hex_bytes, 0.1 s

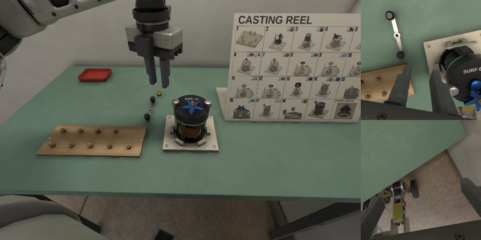R 465 128 121, 0 100 0, 93 0 -37, 110. L -54 207 347, 0 100 0, 89 0 -45, 27. Base. Head 22 45. Camera 1204, 0 71 70, 100 0 0

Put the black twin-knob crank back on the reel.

80080080080080080000084F7378D17FB7FF6F8C17800800800800800
